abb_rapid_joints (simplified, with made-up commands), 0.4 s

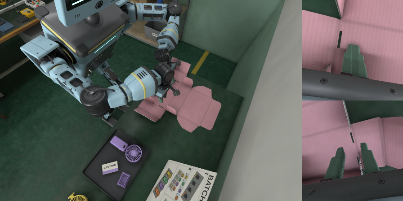R joints 125 13 -94 82 -90 87 -111, 555 -19 890, 7 0 -100, 1 -100 0, 30. L joints 120 46 -109 122 46 -70 88, 522 192 798, 52 0 -86, -1 -100 -1, 0. Torso joints 353. Base. Camera 723 -425 1596, -26 44 -86, 84 55 2
T_ROB_R: MoveAbsJ [125.0,12.6,-93.5,82.0,-89.6,86.5,-111.3], v10, fine, tool0;
T_ROB_R: g_MoveTo 30.0;
T_ROB_L: MoveAbsJ [119.9,46.0,-109.5,121.9,46.0,-69.6,87.6], v10, fine, tool0;
T_ROB_L: g_MoveTo 0.0;
Set_torso [352.9];
Set_base [0.0,0.0,0.0];

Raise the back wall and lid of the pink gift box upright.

T_ROB_R: MoveAbsJ [121.6,1.9,-93.2,51.4,-87.4,88.0,-131.2], v400, fine, tool0;
T_ROB_L: MoveAbsJ [118.2,46.2,-110.2,122.0,42.5,-68.7,89.9], v30, fine, tool0;
T_ROB_L: g_MoveTo 0.1;
Set_base [0.1,0.0,0.0];
